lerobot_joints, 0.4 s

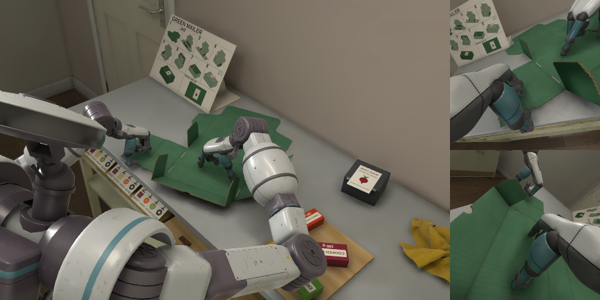R joints 84 30 -51 90 80 -76 -37, 757 -30 17, 0 1 -100, 14 99 1, 84, tips 20 -14 152, 19 127 153, 9 54 91. L joints 54 43 -20 116 45 -81 29, 695 239 13, -7 -16 -98, -99 15 4, 7, tips 24 -24 137, 30 -52 80, 7 -50 80. Torso joints 393. Base. Camera -271 -556 1059, 70 34 -63, 45 -89 2
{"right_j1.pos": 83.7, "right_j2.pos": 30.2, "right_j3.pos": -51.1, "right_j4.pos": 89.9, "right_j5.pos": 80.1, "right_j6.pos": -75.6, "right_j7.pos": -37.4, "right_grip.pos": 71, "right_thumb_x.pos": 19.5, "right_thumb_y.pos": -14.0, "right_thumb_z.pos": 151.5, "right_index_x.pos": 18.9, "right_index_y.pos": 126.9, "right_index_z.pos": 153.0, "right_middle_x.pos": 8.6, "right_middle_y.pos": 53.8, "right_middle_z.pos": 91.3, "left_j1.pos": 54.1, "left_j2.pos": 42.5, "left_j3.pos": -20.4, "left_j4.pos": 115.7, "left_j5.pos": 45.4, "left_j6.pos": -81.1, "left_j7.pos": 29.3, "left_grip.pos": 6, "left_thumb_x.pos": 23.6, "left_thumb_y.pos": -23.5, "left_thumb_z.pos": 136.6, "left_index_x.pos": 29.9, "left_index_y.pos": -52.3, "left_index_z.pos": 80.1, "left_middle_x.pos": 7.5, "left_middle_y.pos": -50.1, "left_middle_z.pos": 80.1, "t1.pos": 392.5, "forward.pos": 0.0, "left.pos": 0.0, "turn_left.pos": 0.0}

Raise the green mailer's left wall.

{"right_j1.pos": 82.5, "right_j2.pos": 29.7, "right_j3.pos": -51.7, "right_j4.pos": 87.8, "right_j5.pos": 80.0, "right_j6.pos": -74.7, "right_j7.pos": -39.3, "right_grip.pos": 67, "right_thumb_x.pos": 21.1, "right_thumb_y.pos": -10.1, "right_thumb_z.pos": 152.7, "right_index_x.pos": 21.2, "right_index_y.pos": 125.6, "right_index_z.pos": 153.8, "right_middle_x.pos": 8.6, "right_middle_y.pos": 53.9, "right_middle_z.pos": 91.0, "left_j1.pos": 66.4, "left_j2.pos": 39.5, "left_j3.pos": -29.1, "left_j4.pos": 118.6, "left_j5.pos": 37.1, "left_j6.pos": -94.8, "left_j7.pos": 31.0, "left_grip.pos": 0, "left_thumb_x.pos": 24.0, "left_thumb_y.pos": -28.5, "left_thumb_z.pos": 133.6, "left_index_x.pos": 29.8, "left_index_y.pos": -51.8, "left_index_z.pos": 80.0, "left_middle_x.pos": 7.6, "left_middle_y.pos": -49.9, "left_middle_z.pos": 79.9, "t1.pos": 391.7, "forward.pos": 0.0, "left.pos": 0.0, "turn_left.pos": 0.0}
